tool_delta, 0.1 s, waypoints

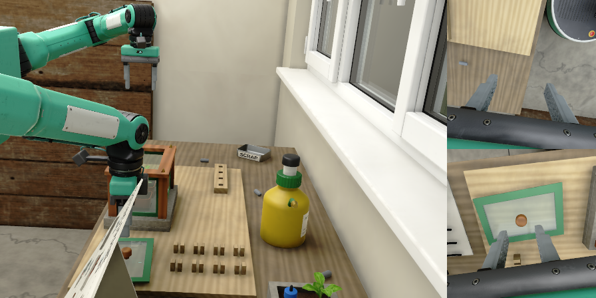R -176 467 837, 0 100 0, -9 0 100, 40. L -243 284 1399, 0 100 0, -100 0 -1, 70. Base. Camera 567, 2 32 95, 100 -6 0

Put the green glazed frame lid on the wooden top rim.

R500500533500500500494 L500500500500501499500 B500500500
